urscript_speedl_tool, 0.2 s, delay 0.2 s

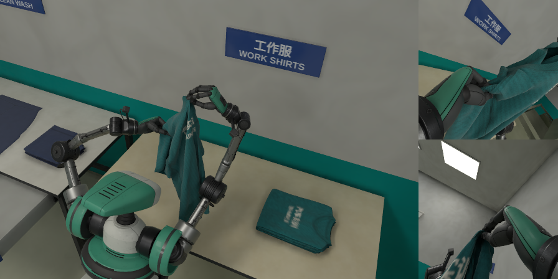R -53 757 1123, -98 9 18, -9 -100 1, 0, tips 16 37 125, 21 49 125, 8 51 126, -13 47 121, -28 49 109. L -141 961 1168, 87 25 -43, -44 0 -90, 0, tips 13 -41 124, 22 -50 126, 3 -49 127, -12 -47 122, -27 -49 109. Base. Camera 2336, 1 65 76, 100 -2 0

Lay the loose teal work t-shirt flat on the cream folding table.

speedl(in_tool([0.000, -0.021, 0.001, 0.00, -0.03, 0.00]), a=5) # right
rq_move(255) # right
set_thumb([0.000, 0.000, 0.000]) # right
set_index([0.000, 0.000, 0.000]) # right
set_middle([0.000, 0.000, 0.000]) # right
set_ring([0.000, 0.000, 0.000]) # right
set_little([0.000, 0.000, 0.000]) # right
speedl(in_tool([0.071, -0.009, -0.118, 0.06, 0.04, -0.01]), a=5) # left
rq_move(254) # left
set_thumb([0.000, 0.000, 0.000]) # left
set_index([0.000, 0.000, 0.000]) # left
set_middle([0.000, 0.000, 0.000]) # left
set_ring([0.000, 0.000, 0.000]) # left
set_little([0.000, 0.000, 0.000]) # left
set_base([0.000, 0.000, 0.00])
